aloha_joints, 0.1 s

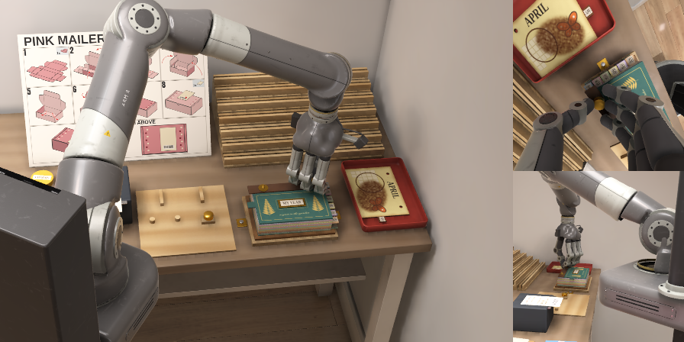R joints -20 61 -67 93 37 81 98, 609 -227 84, 0 0 -100, -100 4 0, 17, tips 0 -20 176, 30 15 177, 0 21 178, -30 15 177. Torso joints 688. Base. Camera -728 -589 1363, 69 26 -68, 40 -91 6
[-0.342, 1.062, -1.161, 1.621, 0.644, 1.408, 1.714, 0.11, 0.000, -0.020, 0.176, 0.030, 0.015, 0.177, 0.000, 0.021, 0.178, -0.030, 0.015, 0.177, 0.688, 0.000, 0.000, 0.000]

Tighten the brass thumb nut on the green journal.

[-0.349, 1.067, -1.170, 1.625, 0.649, 1.413, 1.753, 0.02, 0.000, -0.015, 0.174, 0.030, 0.015, 0.177, 0.000, 0.014, 0.176, -0.030, 0.016, 0.177, 0.688, 0.000, 0.000, 0.001]
